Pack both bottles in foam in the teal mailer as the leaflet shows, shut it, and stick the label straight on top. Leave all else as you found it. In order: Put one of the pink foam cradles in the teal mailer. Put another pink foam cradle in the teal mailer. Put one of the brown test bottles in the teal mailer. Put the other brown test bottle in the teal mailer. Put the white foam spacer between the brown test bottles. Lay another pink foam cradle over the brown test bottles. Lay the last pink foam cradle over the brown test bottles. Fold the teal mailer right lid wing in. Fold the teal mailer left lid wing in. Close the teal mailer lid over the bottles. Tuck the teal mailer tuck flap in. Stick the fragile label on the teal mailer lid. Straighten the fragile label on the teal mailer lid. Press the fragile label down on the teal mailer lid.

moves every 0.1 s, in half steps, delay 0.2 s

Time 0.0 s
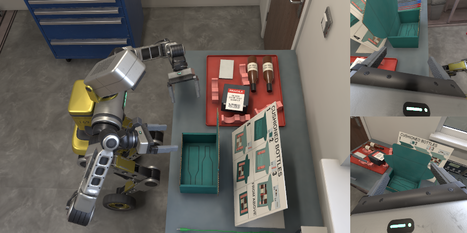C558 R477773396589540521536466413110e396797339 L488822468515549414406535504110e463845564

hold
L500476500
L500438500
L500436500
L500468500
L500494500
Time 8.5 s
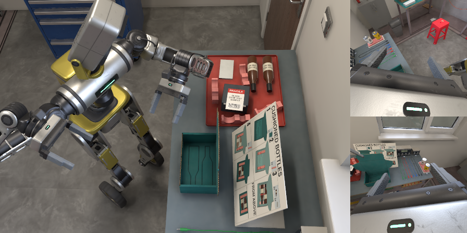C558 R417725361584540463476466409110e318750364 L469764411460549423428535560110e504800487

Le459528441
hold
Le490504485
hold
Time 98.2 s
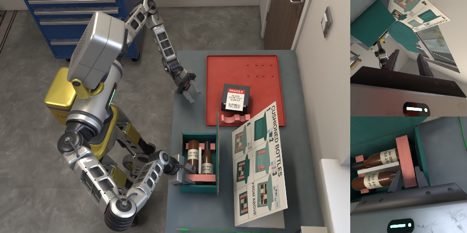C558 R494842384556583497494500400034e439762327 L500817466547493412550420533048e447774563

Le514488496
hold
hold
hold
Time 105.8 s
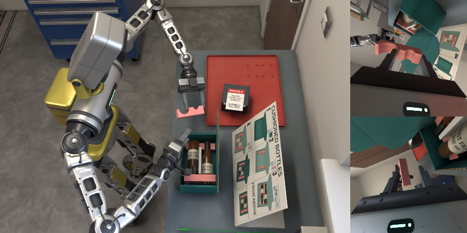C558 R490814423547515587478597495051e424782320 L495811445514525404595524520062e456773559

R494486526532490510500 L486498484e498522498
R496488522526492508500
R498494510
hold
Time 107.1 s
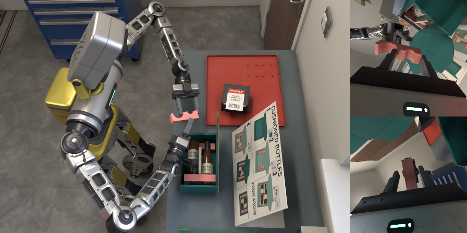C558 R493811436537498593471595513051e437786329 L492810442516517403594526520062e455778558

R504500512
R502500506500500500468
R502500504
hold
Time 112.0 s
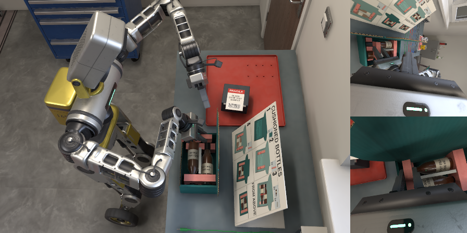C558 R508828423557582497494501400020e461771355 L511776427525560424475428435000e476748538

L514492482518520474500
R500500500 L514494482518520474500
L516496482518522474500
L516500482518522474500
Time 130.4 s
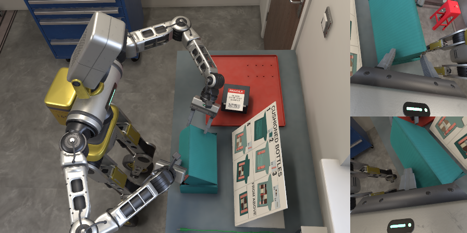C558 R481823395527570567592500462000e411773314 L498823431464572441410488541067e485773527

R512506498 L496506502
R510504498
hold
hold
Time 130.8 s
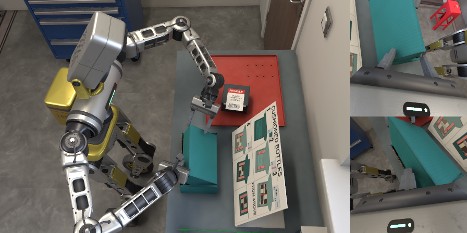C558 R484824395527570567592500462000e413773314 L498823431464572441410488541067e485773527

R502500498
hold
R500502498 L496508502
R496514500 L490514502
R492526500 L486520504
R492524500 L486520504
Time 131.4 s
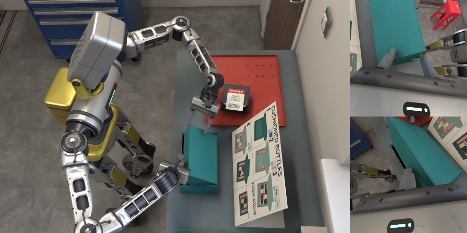C558 R483826395527570566592500462000e413774314 L497824431464572441410489541067e485773527

R494516500 L490518502
R494510500 L492516502
R496508500 L492514502504502504500
R498506500 L494514502504502506500
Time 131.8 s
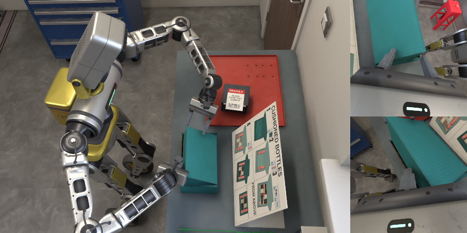C558 R481830395527570566592500462000e412775314 L496826431464572441410489541067e485774528

R498508500 L494514502
R496508500 L494514502502502506500
R496506498 L494514502
R490496492 L494512502504500506500
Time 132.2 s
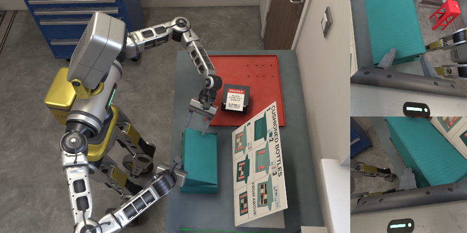C558 R480832395527570566592500462000e411776314 L496827431462571441410487542067e485775527

R482484486 L494512502504500506500
R480468478 L494514502504500508500
R482456472 L494512502502500508500
R484448470 L494514502502500508500
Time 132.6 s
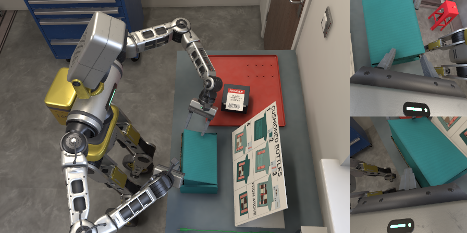C558 R477828392528570566592500461000e406774313 L495828431461571442410484541067e485775527

R488450470 L494516502502502510500
R492470482 L494516502502502510500
R498490494 L494516502502500510500
L494516502502500508500
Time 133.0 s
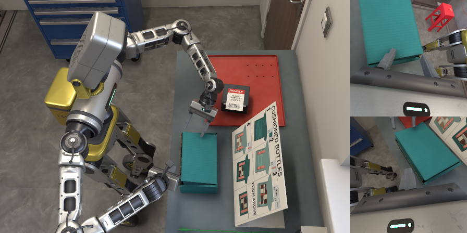C558 R474819386528570566592500462000e399770312 L494830431456569442412479542067e485777526

L494514502
L496512502
L496510502
L496510502
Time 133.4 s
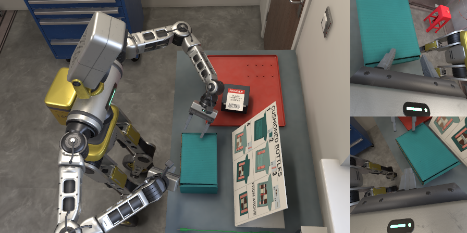C558 R475819386528570566592500462000e399770312 L494832431455568442412477541067e485779525

hold
hold
L496506502
hold
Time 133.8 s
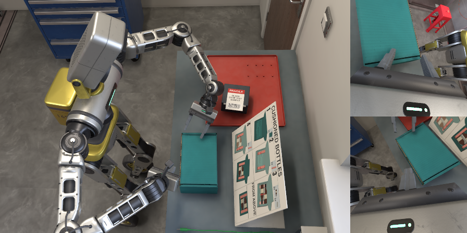C558 R475819386528570566592500462000e399770312 L494833431455568442412477541067e485779525

hold
hold
R522504526506510510500 L496478504504494500500e500474510
R545508549512520518500 L496454508506484498500e494458526
R553510561516524522500 L502458512508474494500
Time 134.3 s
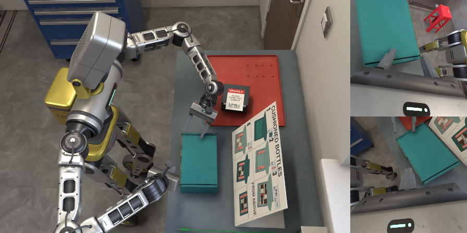C558 R475819387528569566592501461000e402771312 L494833431456568442412477541067e485777526

R553510559516524522500e576508519 L500478514508468490500
R551510559516524522500 L500490512508466490500
R553508559514526522500 L500494514508466490500
R553510557514526522500 L500496516506464490500
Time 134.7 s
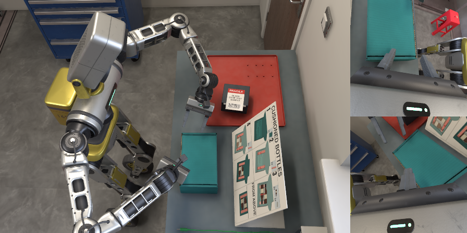C558 R486821400528566570582521447000e418773316 L493826434472573438404481521067e482769534

R555510559514524522500 L500496516504464488500
R553510559516524522500 L500494516504464488500
R553510559516524522500 L500494516504464490460
R553510557516524522500e561506545 L500494516502464490460
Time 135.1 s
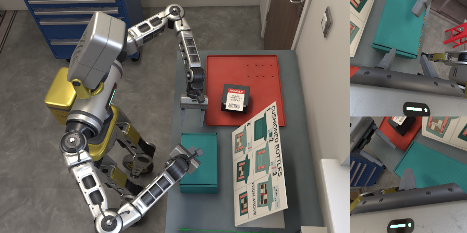C558 R498823412530563571567540437000e433776324 L494825437494577437401489495067e478764540

R553510559516522524500e559502547 L500496518500464490460
R553508559516522524500e555508551 L500496518500464490474
R553508559516522524515 L502494516500466490500
R553510557516522522500 L502494508500478494500
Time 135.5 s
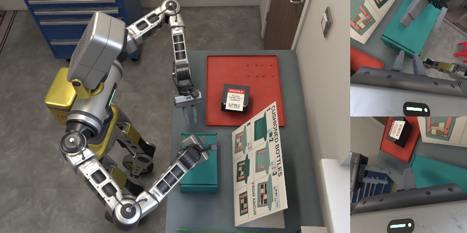C558 R509825425531560574547558433000e446778334 L493824441517578439405496469000e474763544

R553510557516522522507
R555510557516522524500
R553510559516522524504
R553510559516522524500
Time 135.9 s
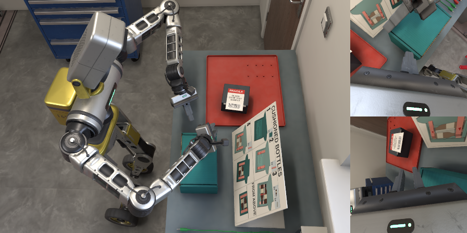C558 R520827438533556576525572435022e455782347 L494823442527577442410500457000e474764544

R553508559516520524500
R553510557516520524500
R549510553514520522500
R533506534510514514500
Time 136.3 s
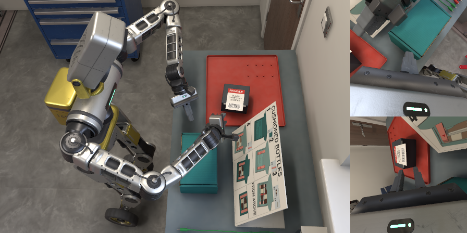C558 R532830451534553577501582443026e461786363 L494823442527577442410500457000e474764544

hold
L500500500
hold
R502502502
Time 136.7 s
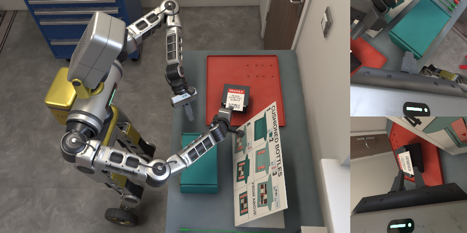C558 R537831457536551578490585449026e463788369 L494823442527577442410500457000e474764544

R508510516
R512518528
R517522536
R517522534
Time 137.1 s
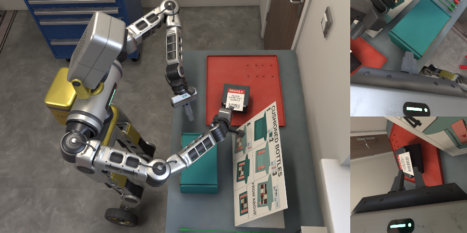C558 R538832459536551578490585448026e463789373 L494823442527577442410500457000e474764544

R512518526
R508512518
R506506510
R502504506500500500494
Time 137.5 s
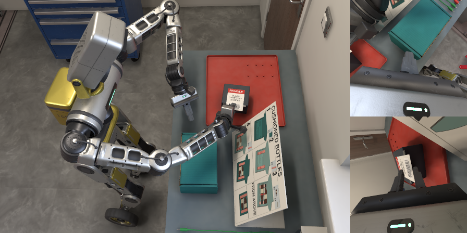C558 R541836465536551578490585448026e463792383 L494823443527577442410500457000e474764544

R502502502
R502502502
R500502502500500500494
hold
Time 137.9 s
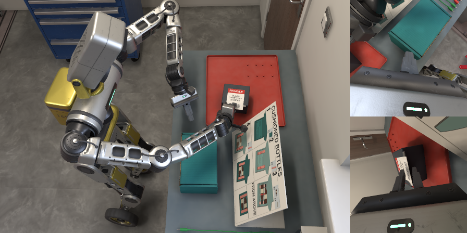C558 R542837466536551578490585448020e463792385 L494823442527577442410500457000e474764544

R500500504500500500495
hold
R500500502500500500497
hold
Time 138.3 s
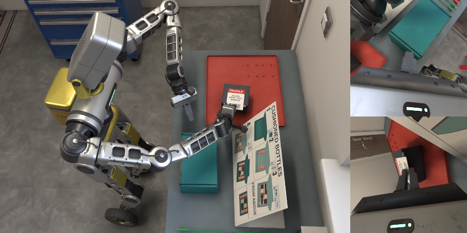C558 R542837466536551578490585448007e463792385 L494823442527577442410500457000e474764544

hold
R500510496
R500510496496500500497
hold
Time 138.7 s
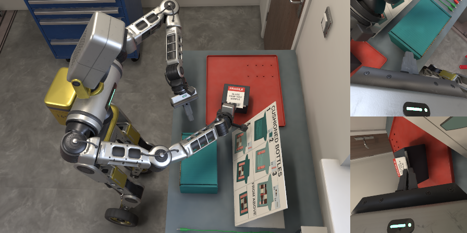C558 R542836467536550579491586450003e463792385 L494823442527577442410500457000e474764545

hold
R500500492
R498478490
R496446480
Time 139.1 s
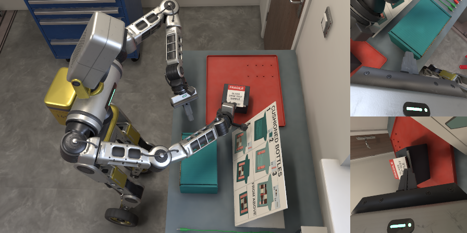C558 R542834467537550579491586450000e463792384 L494823443527577442410500457000e474764545

R490426466 L500498498500500498500
R473440442504498500500 L500500500
R457464423508494500500
R449478411508494500500
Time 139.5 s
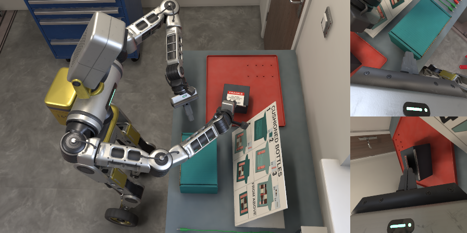C558 R540823462537551578491585449000e464783371 L494823442528577442410500457000e474764544

R445480409510494500500
R443484411510492500500
R443488409510492500500
R443494409510492498500
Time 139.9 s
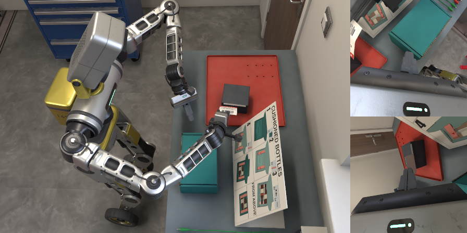C558 R529818443534546582493588454000e455785348 L494823442528577442410500457000e474764545

R443498407510494498500 L502498494
R443504407510494500500 L509488458e533488460
R445510407510492500500 L517478418502500502500e561482419
R445514407512492500500 L522474398504500502500e566480397
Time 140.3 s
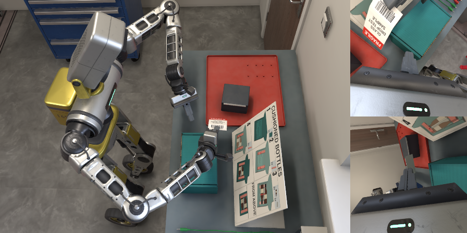C558 R517817423531540586495591459000e440789332 L494823441528577442410500457000e476764541

R445514409512494498500 L522472396504500502500e556478395
R443518411510494498500 L520474400e542478395
R447516415508494500500 L521476406502500500500
R467510446506496500500 L513484440
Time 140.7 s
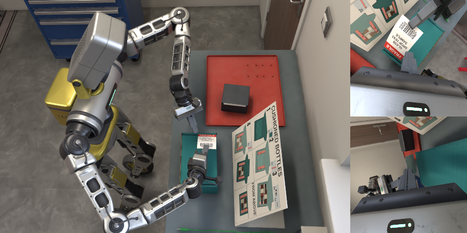C558 R505820404527533590498594466000e423793323 L499817420526578444409500457000e489759519

R490502482
hold
L500500502
R500502498
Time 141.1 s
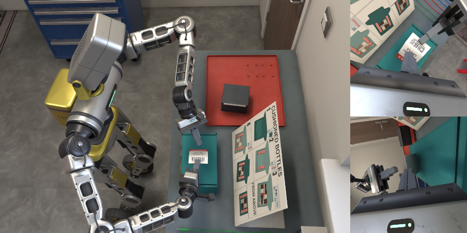C558 R499821395525530592499595469000e418794321 L501814410526579444410500457000e491758511

hold
R500510498 L500514500
R500526500 L500538502
R500536498500498500500 L502558502
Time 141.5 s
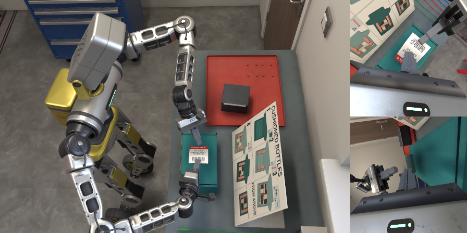C558 R499822394525530592499595469000e418794321 L501815409526579444410500457000e491758511

R500536492 L502562500
R500532490 L500560500
R500532490e500504502 L498560500e502532492
R500524494e500508504 L500550500
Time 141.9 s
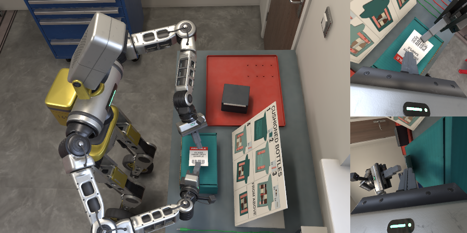C558 R499829393524530592499595469000e418797323 L501826410526579444410500457000e492767510

L500536500
L500520500
hold
R500502500
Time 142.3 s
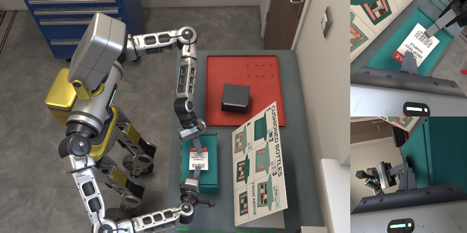C558 R499832392525530592499595469000e418798323 L501835410527579444409500458000e492771509

R500502500500500502500
R500500498500500502510
R500500500500500500509
hold
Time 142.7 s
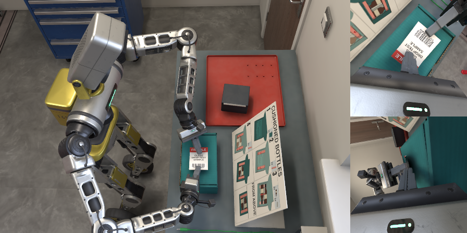C558 R499833392524530592499595469003e418798323 L501836410527579444409500457000e492771509

hold
R498498492
R496492478
R491484460500500500513
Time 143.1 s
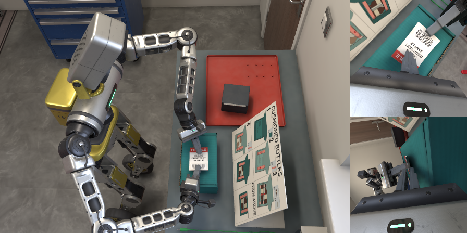C558 R499833392524530592499595469008e418798323 L501836410527579444409500458000e492771509

R491476444
R491466434500500500535 L500498494
R493458424 L500492484
R493454420500500500510 L500490468
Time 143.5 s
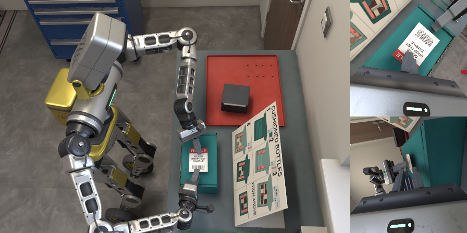C558 R497829383525530592499595469036e414794320 L501836409527579444409500458000e492771509

R493454418 L499492454
R493464438 L497500458
R498482470 L498510474
L500512488
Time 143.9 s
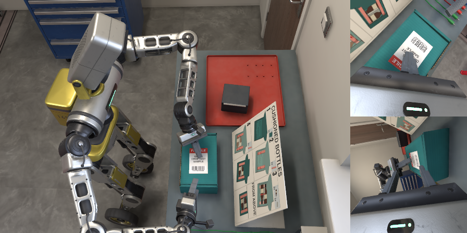C558 R496819366525530592499595469055e411789317 L501834402526579444409500458000e493771501

hold
L500498492
L500492482
L500490468e502492468
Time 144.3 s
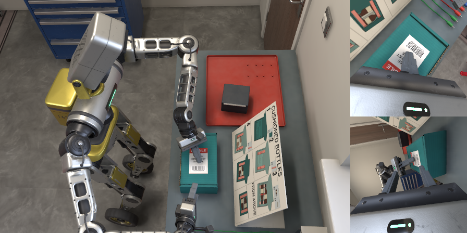C558 R496818364525530592499595469055e411789317 L500836399526579444410500457000e493773499

R498500500 L497494456e501492458
L497502460
R500500500 L500510476
L500510490
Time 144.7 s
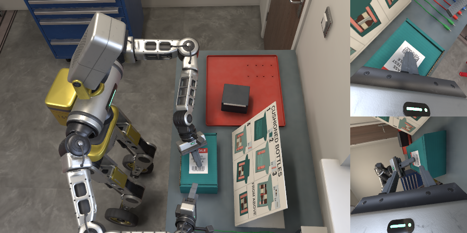C558 R495818364525530592499595469055e411789317 L500835391526579444409500457000e493772491

hold
hold
hold
R500500498 L498476504
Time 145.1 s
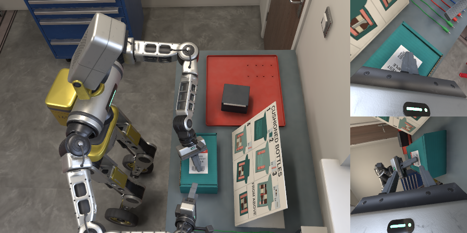C558 R496818364525530592499595469055e411789317 L500836390527579444410500457000e493773490

L498450516500498500518
R500500500 L497444546498498500500
L491458576498498500535e499472580
L491466592496496498500e491472596
